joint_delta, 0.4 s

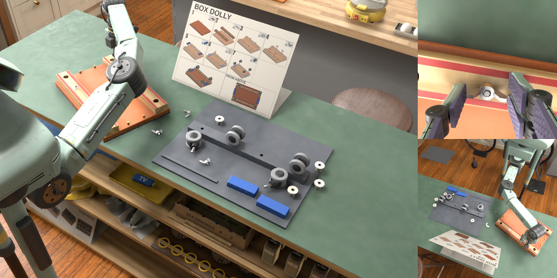R joints -1 109 -95 58 -71 95 62, 779 332 949, 0 0 -100, -4 -100 0, 45. Torso joints 618. Base. Camera -69 -778 1894, 56 45 -69, 65 -76 2

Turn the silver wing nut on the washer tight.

R501484529501471515072455 B500500500
